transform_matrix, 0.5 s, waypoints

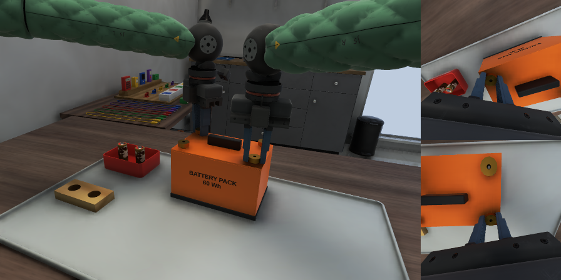R 839 -177 151, 0 0 -100, 20 -98 0, 23. L 932 -13 150, 0 0 -100, -56 -83 0, 23. Camera 333 -270 389, 86 33 -38, 37 -93 5
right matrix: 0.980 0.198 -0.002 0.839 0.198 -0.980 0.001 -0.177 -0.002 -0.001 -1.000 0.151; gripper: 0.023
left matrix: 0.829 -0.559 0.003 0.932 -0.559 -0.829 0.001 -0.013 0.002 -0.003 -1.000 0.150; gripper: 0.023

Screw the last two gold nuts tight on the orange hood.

right matrix: 0.822 -0.570 -0.003 0.838 -0.570 -0.822 -0.002 -0.177 -0.001 0.003 -1.000 0.152; gripper: 0.014
left matrix: 0.172 -0.985 0.003 0.932 -0.985 -0.172 0.004 -0.013 -0.004 -0.003 -1.000 0.149; gripper: 0.014
